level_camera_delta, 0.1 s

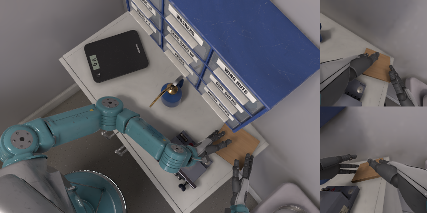R 226 1074 39, -55 50 66, 79 7 61, 50, tips 69 88 86, 34 145 94, 4 160 94. L 213 1032 71, 71 53 -46, -22 -46 -86, 50, tips 68 -88 86, 34 -144 96, 5 -160 93. Camera 1084, 0 97 25, 100 0 0

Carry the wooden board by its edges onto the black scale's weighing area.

R496499503500496501499t501500500i500501499m501498504 L502498497499502499498t501500500i500498497m500505507
